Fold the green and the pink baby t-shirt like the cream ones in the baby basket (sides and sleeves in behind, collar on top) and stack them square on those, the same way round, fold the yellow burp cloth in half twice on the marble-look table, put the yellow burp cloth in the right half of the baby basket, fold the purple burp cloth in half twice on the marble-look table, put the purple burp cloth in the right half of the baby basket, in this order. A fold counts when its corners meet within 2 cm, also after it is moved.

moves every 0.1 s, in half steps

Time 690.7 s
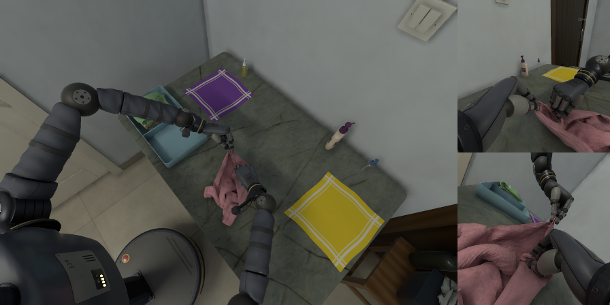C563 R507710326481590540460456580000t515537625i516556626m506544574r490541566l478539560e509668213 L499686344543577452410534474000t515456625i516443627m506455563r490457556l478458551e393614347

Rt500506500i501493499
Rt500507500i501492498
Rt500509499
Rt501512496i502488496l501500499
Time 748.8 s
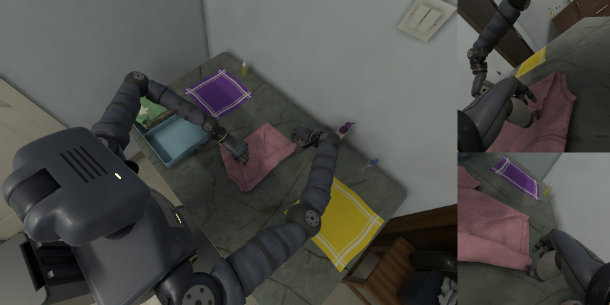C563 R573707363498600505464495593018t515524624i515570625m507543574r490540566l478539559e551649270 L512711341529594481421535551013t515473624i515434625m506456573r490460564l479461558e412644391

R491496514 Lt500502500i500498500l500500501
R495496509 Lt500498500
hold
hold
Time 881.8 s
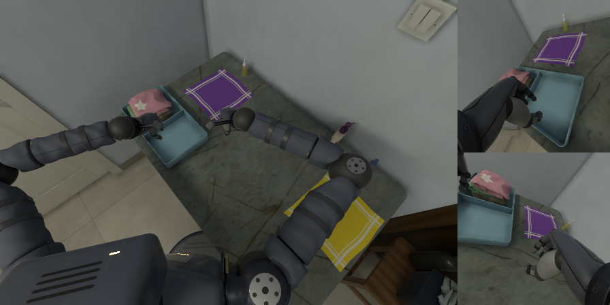C563 R499676361487599497474499597015t515526625i515567625m507543575r490540566l478539559e577620292 L433676359514599499500499400014t515474625i515433625m506457575r490460566l478461560e356615295

B500500420
B500500418
B500500417
B500500417
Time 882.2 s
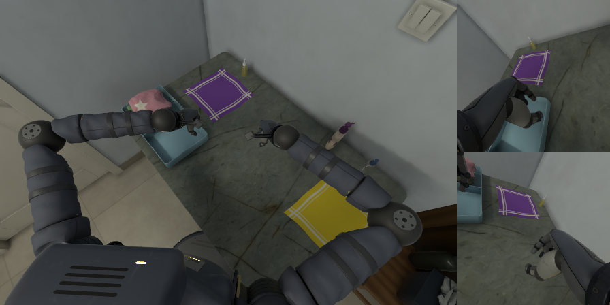C563 R534676348487599500499499600015t515526625i515567625m507543575r490540566l478539559e593620261 L470676362513599496475499403014t515474625i515433625m506457575r490460566l478461560e380616319

B500500417
B500500418
B500500420
B500500422
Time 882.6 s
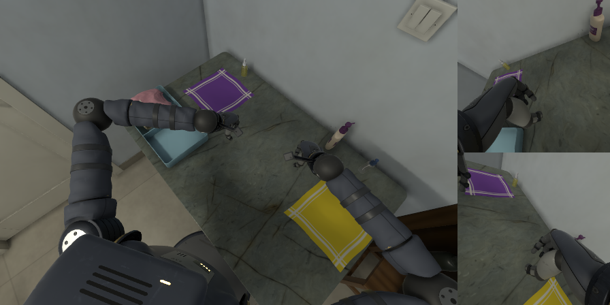C563 R565676325487599504524499597015t515526625i515567625m507543575r490540566l478539559e600620227 L507676355512599493451499413014t515474625i515433625m506457575r490460566l478461560e408615337

B500500425
B500500428
B500500432
B500500436
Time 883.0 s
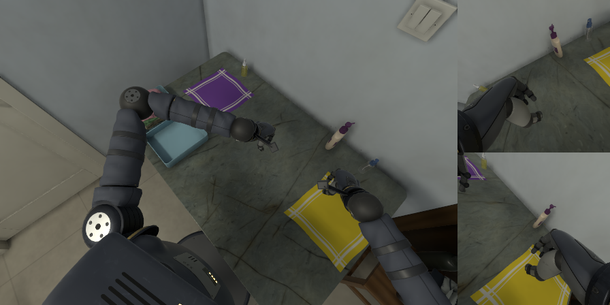C563 R587676300488599507546499589015t515526625i515567625m507543575r490540566l478539559e599620196 L537676342510599490433499426014t515474625i515433625m506457575r490460566l478461560e437615346

B500500441
B500500446
L499498502 B500500451
B500500457
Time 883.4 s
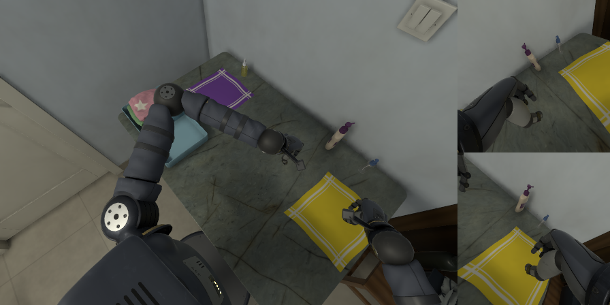C563 R600676277490599509560499580015t515526625i515567625m507543575r490540566l478539559e594620173 L558676327508599489421499438014t515474625i515433625m506457575r490460566l478461560e460615348

B500500463
R499500502 L497500500 B500500469
R497500503 B500500476
L499500502 B500500483
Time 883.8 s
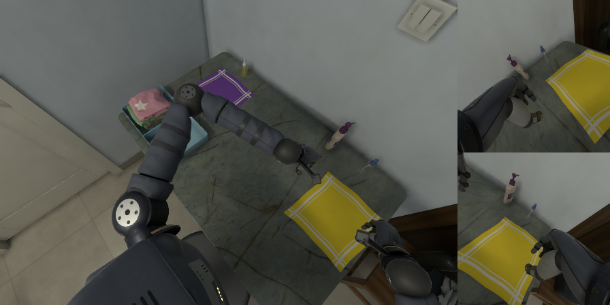C563 R605676264491599510568499574015t515526625i515567625m507543575r490540566l478539559e589620160 L568676317507599488416499446014t515474625i515433625m506457575r490460566l478461560e473615348

L497500503 B500500490
R499500502
hold
hold
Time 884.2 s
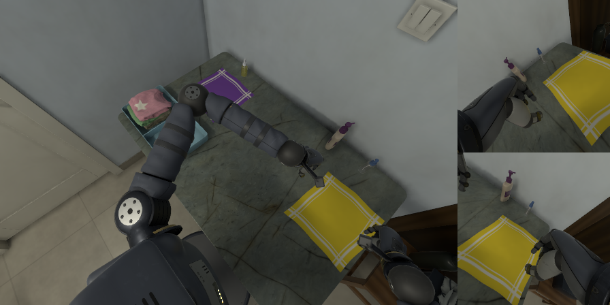C563 R606676261491599510569499572015t515526625i515567625m507543575r490540566l478539559e588620158 L570676316507599488415499448014t515474625i515433625m506457575r490460566l478461560e475616348

hold
hold
R509502502 L507502501
R520504507500502500500 L517504504500498500500
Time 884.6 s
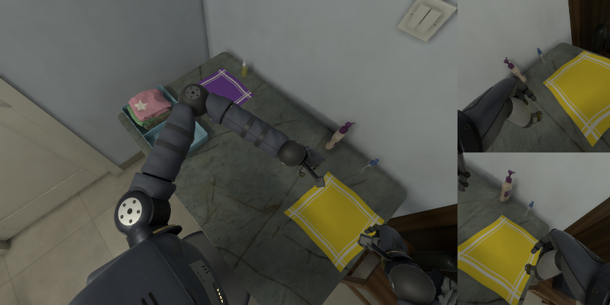C563 R607676262491599510569499572015t515526625i515567625m507543575r490540566l478539559e588620159 L571676316507599488415499448014t515474625i515433625m506457575r490460566l478461560e475616348

R532506511 L529506506502496501500
R542510515500504500500 L539510507502494501500
R550514518498504499500 L545514506502494501500
R554518520498504499500 L548518509501494498500
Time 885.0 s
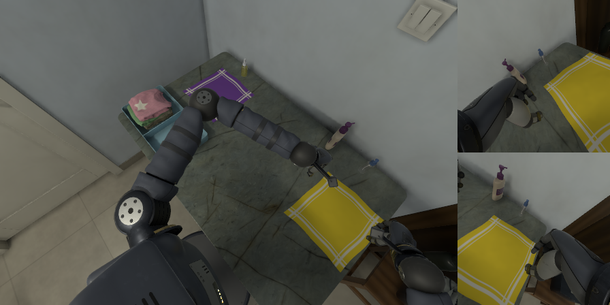C563 R617678266491599509571500571015t515526625i515567625m507543575r490540566l478539559e589622164 L579678318506599489417499444014t515474625i515433625m506457575r490460566l478461560e482617345

R554522520498506499500 L548520512501494498500
R553522518500506497500e504508535 L548524512502492501500e542510478
R551524520500506497500e504508535 L546524510503492500500e542508475
R549526520e503512537 L543526510503492500500
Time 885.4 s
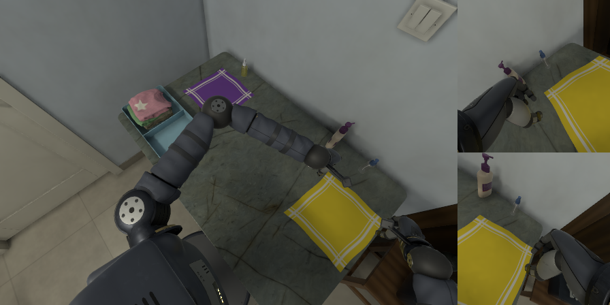C563 R629684270492599509574500567015t515526625i515567625m507543575r490540566l478539559e590624172 L590684320507599490420500440014t515474625i515433625m506457575r490460566l478461560e492620340

R546528520500504500500 L541530514502494501500
R544530519498506499500 L538530514503494500500
R541532519 L537532512501494498500
R539532519500504497500 L537532512501496498500
